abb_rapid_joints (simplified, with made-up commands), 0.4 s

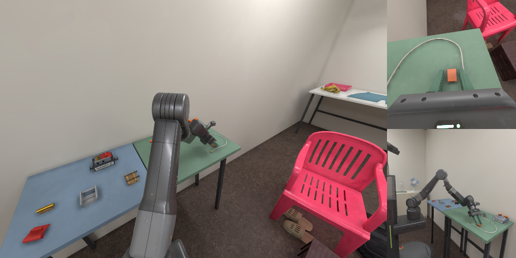R joints 39 51 78 -58 37 94, 500 -540 21, 1 -66 -75, -100 -2 1, 34. Torso joints 346. Base. Camera -90 -46 591, 74 -42 -52, -49 -87 0
MoveAbsJ [38.5,51.3,78.0,-58.0,37.0,94.3], v10, fine, tool0;
g_MoveTo 33.8;
Set_torso [346.3];
Set_base [0.0,0.0,0.0];

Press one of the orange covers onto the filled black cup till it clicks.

MoveAbsJ [38.5,51.3,77.9,-57.8,37.1,94.1], v10, fine, tool0;
g_MoveTo 10.9;
